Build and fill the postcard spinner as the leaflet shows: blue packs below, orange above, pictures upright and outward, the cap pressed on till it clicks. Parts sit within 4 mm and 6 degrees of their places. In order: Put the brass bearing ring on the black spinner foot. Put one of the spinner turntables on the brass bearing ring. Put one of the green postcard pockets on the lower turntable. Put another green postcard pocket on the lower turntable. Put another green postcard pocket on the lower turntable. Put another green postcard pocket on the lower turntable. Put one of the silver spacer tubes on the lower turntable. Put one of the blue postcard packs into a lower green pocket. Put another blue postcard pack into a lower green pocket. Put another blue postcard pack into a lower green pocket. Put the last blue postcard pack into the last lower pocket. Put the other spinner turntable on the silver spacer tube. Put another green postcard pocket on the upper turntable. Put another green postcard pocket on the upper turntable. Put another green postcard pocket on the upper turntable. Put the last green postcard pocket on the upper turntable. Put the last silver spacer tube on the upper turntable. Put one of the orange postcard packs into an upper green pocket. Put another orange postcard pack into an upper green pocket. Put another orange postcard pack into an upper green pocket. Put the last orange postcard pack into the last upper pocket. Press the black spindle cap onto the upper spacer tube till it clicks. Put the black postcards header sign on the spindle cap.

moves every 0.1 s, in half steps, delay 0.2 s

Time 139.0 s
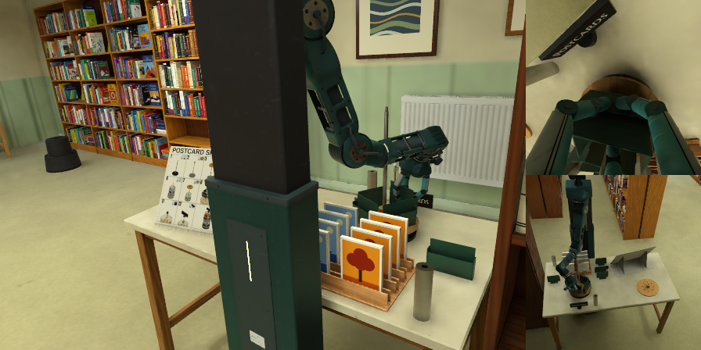C519 R606627541484597517488515402017t500486649i511506650m480512653e551569492

R500510500t500507497
R500512500
R500512500
R500510500
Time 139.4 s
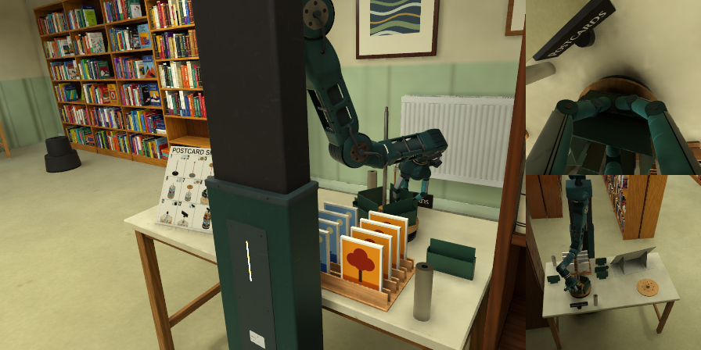C519 R606630541484597517488515402017t500486649i511506650m480512653e551569492

R500510500
R499508499
R499504499
hold
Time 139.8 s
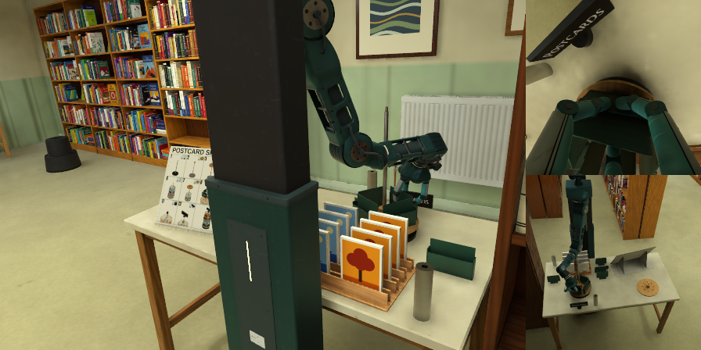C519 R606632541484597517488515402017t500486649i511506650m480512653e551568492

hold
Rt500506497i489493493m520489490
R499502499t500498500i498499498m511494495
Rt500487503i510506502m499501499
Rt500482503i517510503m493504500
Rt500482503i518510503m492505500
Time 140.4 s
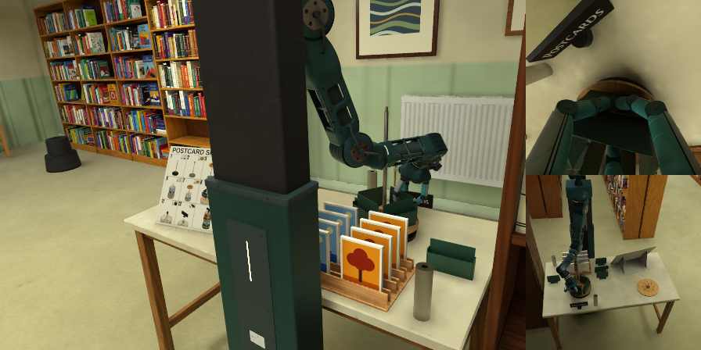C519 R606632541483597517488515402024t500480651i515508650m479512652e551568492

Rt500490501
Rt500497500i504503500m497502500
Rt500501500
R499496501i499499500
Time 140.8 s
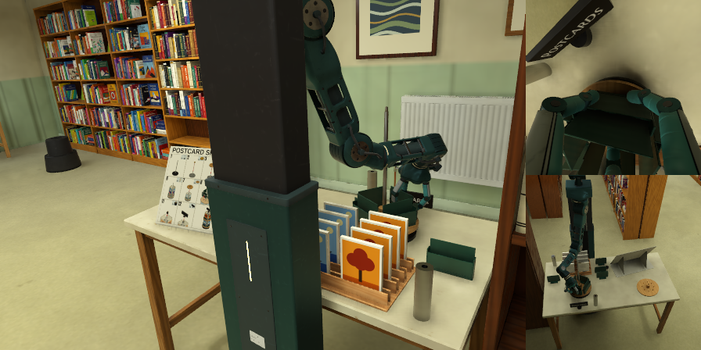C519 R606632541484597517488515402050t500466652i529517653m472516653e551569492

R499484501
R500466500
R501444499
R501426499t500497500i502501500m498501500
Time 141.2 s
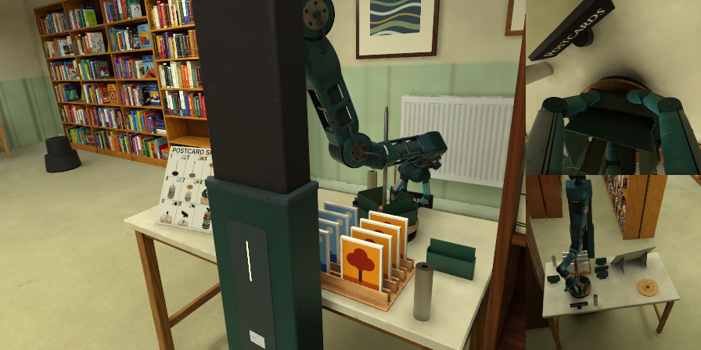C519 R605629541484597517488515402048t500468652i528516653m472516652e551569492

R504420499501498499500t500496500i503502500m497502500
R511422497500498494500t500497500
R533428490500494480500
R554434483500488466500
